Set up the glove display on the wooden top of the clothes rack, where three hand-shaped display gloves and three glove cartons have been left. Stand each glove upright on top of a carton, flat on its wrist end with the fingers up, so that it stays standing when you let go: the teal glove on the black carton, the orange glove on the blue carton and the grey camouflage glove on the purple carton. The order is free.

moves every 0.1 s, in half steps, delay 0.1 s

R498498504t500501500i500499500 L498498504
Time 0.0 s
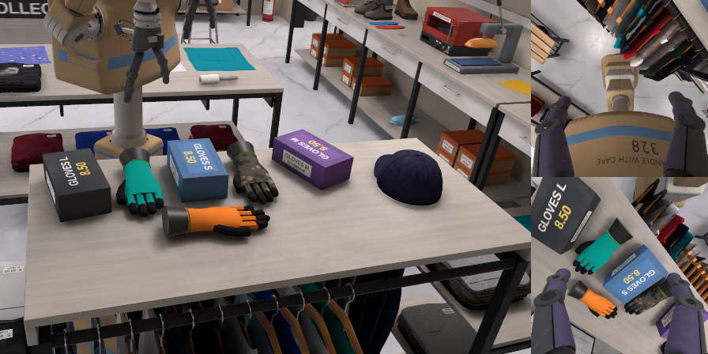C530 R443625557500600500543500590126t500426646i500574647e410556606 L462617664500600500457500410126t500575646i500426647e451551724

R496502503501494498500t500512500i500488500
R496510503499484497500
R493520505498468495500t500511499i500489499
R492526507498454492500t500502500i500499500e520508517 L499498506
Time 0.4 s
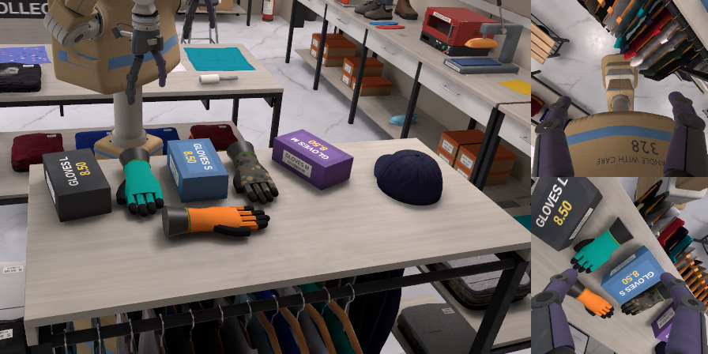C530 R443627557502600500535499594109t500437646i500562647e411557607 L462617664500600500457500410126t500575646i500426647e451551724

R491532509498446492500t500507502i500486502e518508514
R489532508497444494500t500499500i500498500e517508511
R489532503496442495500t500500499e520512506
R490534502496440495500t500498499i500500499
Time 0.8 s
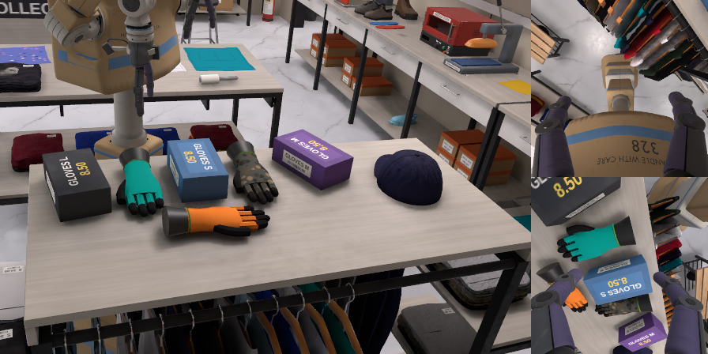C530 R441634558507600500496500600098t500440647i500555648e416558611 L462617664500600500457500410126t500575646i500426647e451551724

R494532499495442497500t500510501i500485500e519516499
R495532497494440499500t500502500i500499500e515516497
R495532497494442499500i500505499e518520491
R492532494493440501500e522526489
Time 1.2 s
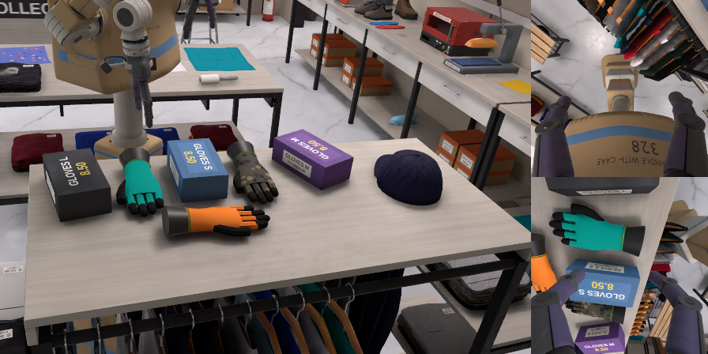C530 R440642557508600501453504588090t500444647i500550648e419561611 L462617664500600500457500410126t500575646i500426647e451551724

R494530490494442503500
R495532488494442503500
R496534486495440504500i500501500
R497532485494442506500e511524479
